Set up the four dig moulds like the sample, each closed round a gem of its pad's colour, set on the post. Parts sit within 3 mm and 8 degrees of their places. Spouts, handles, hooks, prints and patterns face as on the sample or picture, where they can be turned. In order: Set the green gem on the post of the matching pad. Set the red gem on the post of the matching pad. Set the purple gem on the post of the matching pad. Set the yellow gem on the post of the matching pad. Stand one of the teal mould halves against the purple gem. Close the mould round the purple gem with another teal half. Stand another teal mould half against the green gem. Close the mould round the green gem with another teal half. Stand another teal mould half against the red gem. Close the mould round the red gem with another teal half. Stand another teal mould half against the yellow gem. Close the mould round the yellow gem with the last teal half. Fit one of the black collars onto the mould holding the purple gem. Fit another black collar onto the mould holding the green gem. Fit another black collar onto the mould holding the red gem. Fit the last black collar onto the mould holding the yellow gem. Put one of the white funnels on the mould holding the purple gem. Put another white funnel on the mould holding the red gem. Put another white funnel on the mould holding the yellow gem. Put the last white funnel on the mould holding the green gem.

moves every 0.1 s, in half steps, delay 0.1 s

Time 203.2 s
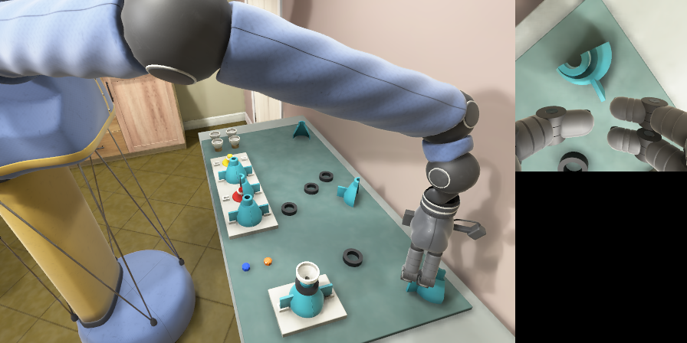C535 R579645353500600500456500410013t500482659i515517660m485517660e478512341

R499546501501502499500e507566507
R497542503t500505500i500496500m500496500e507562507
R497532503i500495500m500495500
R496522501t500505500i500495500m500495500
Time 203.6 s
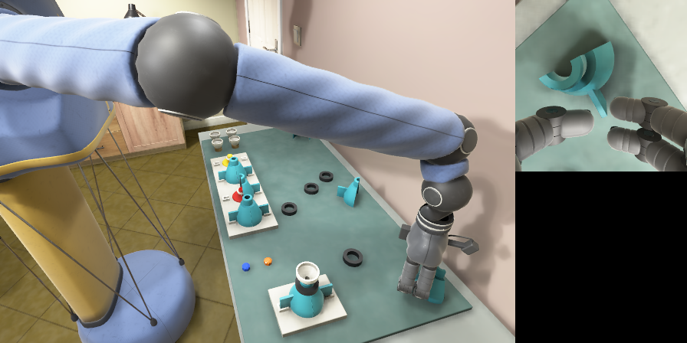C535 R580655353500600500455500411011t500483659i515516660m485516660e478523340

R497508503t500504500i500495500m500495500
Rt500503500i500495500m500495500
Rt500504500i500495500m500495500
Rt500500499i500499499m500499499
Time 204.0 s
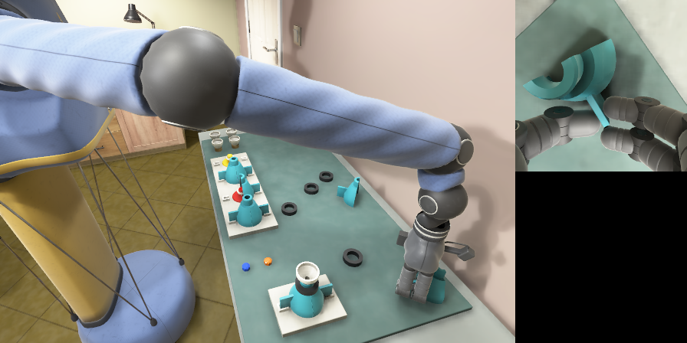C535 R580658353500600500455500411000t500488659i515510661m485510660e479526340

Rt500504497i500496497m500498498
Rt500507494i500493495m500496496
R497492503t500509494i500492495m500495497
R497478503i500490495m500495498
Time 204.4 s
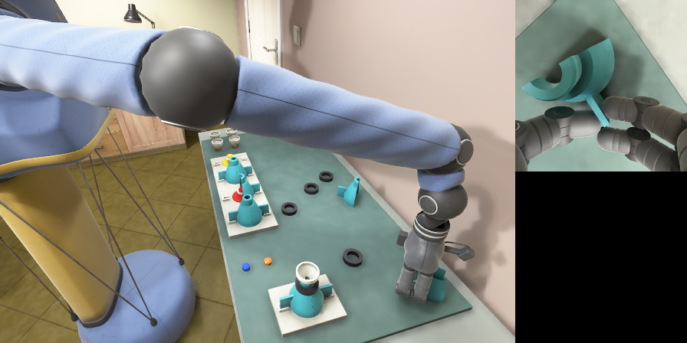C535 R580658353500600500455500411000t500489658i515510660m485507658e479526340

R496460501t500509495
R496434501
R496412501i500489494m500497499
R496404501t500509494i500488494
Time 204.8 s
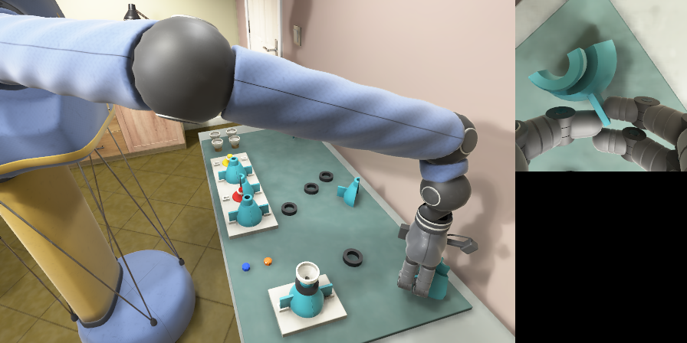C535 R579651353501600500455501411000t500490658i515511661m485503657e477521338

R493404502
R479408516
R457418530
R426446548499498501500
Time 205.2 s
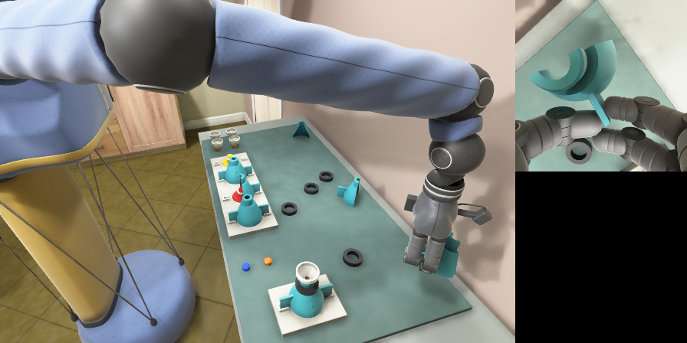C535 R578631354501600500455501411000t500490658i515511661m485503657e474510334

R404474565499496501500
R392494574499496501500e468490458
R390498577500496503500
R391500578500496503500
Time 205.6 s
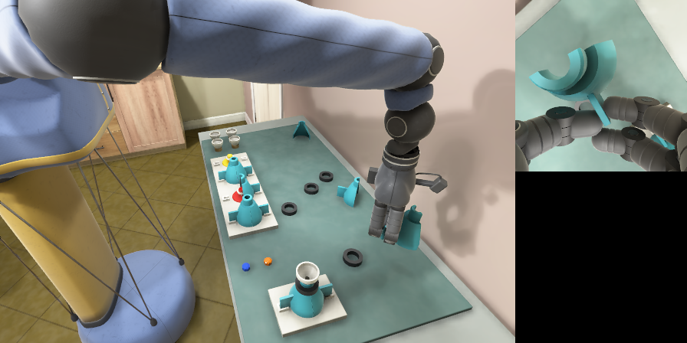C535 R560624366502600499457500410000t500490658i515511661m485503657e465504322

R391500578501496501500
R390500577501496501500
R387500577500496503500e488500486
R388500578500496503500e496498496
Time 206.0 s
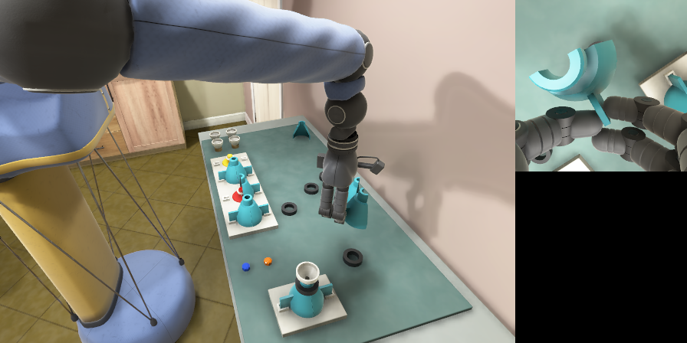C535 R538624382502600499459500409000t500490658i515511661m485503657e459504315

R390498580500496503500e499500499
R390500577499496501500e504506504
R391500578499496501500e510502510
R390500580501496501500e513502515
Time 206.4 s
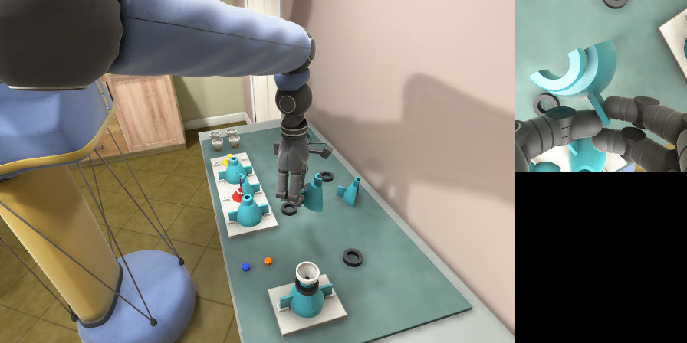C535 R515624398502600498462499408000t500490658i515511661m485503657e458502314

R390500580501496501500e519502524
R388500578500496503500e525500529
R388500578500496503500e530498538
R391500578499496501500e538486550
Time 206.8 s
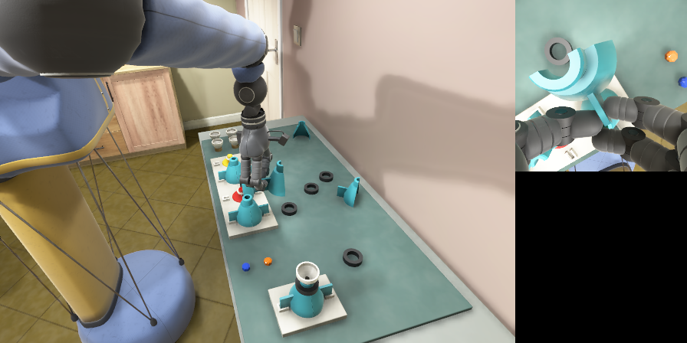C535 R492624414503600498465499406000t500490658i515511661m485503657e463501320

R391500578499496501500e544466570
R392508577499496501500e548472580
R402520570499496501500e548500577
R427548549e542536557
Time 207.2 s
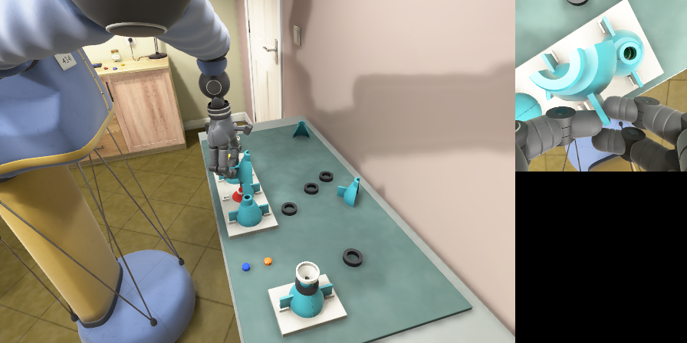C535 R470624430504600497467498406000t500490658i515511661m485503657e472496336

R458574529501498501500e532560539
R480582512e520566519
R493576504t500509495i500487493
R497554503e503560491
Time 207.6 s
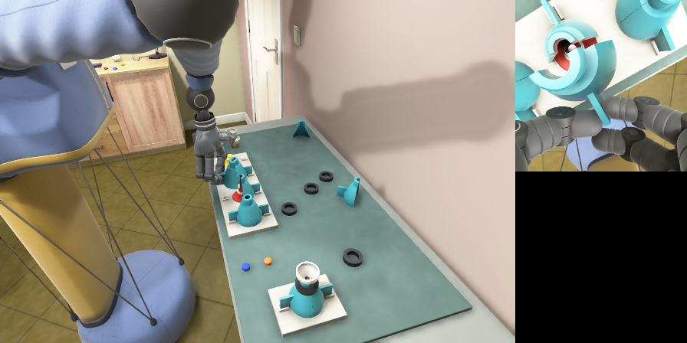C535 R459638437503600497469498405000t500490658i515511661m485503657e481505347

R496534501e498550487
R497514503e495530485
R499502501
hold
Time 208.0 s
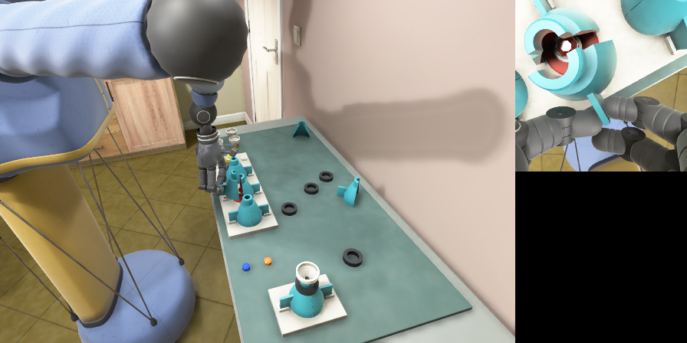C535 R459647437503600497469498405000t500490659i515511661m485503657e482514347

hold
R504502504501500496500
R510504507503498491500
R511506508504498490500
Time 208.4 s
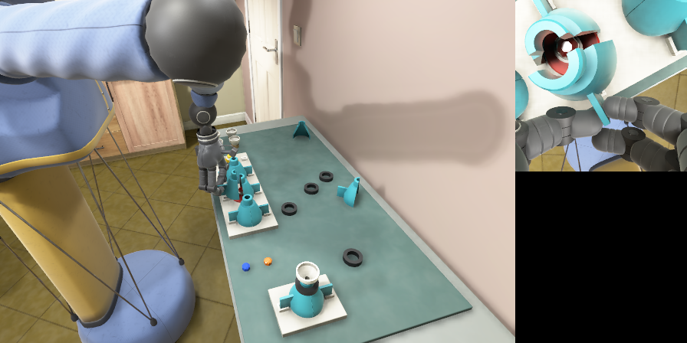C535 R460647437504600498469499405000t500490659i515511661m485503657e481515347

R510506507503498491500
R507506504501498493500
R504506504
R500510503
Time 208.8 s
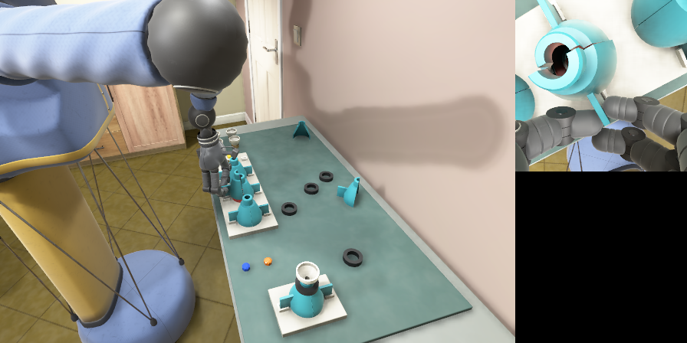C535 R463649438510600500470502405000t500490659i515511661m485503657e482517347

R499512501
R499514501500500503500
R499514501499500507500
hold
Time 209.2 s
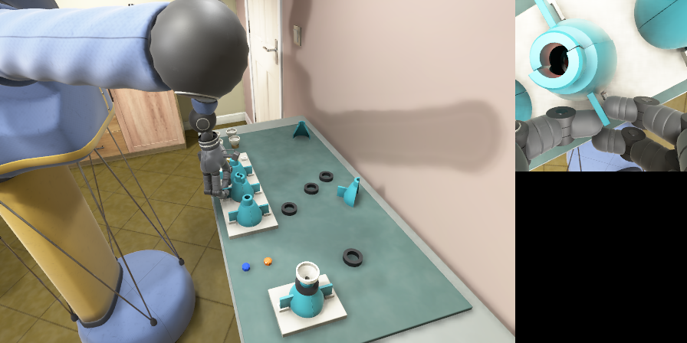C535 R463652439509600500470502404000t500490659i515511661m485503657e482519347

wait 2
Rt500507496i500490494m500498499
Rt500502499i500496498m500499500
Rt500499500i500501500m500501500
Rt500498500i500502500m500502500
Rt500496500i500504500m500504500
Rt500495500i500505500m500505500
